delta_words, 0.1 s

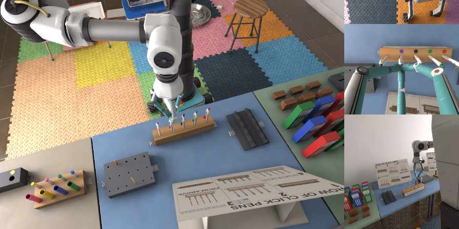R -31 629 395, 0 100 0, 97 0 -22, 1, tips 0 -7 200, 6 4 200, -6 3 200. Camera 1556, -4 84 54, 100 4 0

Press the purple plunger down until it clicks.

R left 1 down 3 close 1t500506497i491495496m509495496
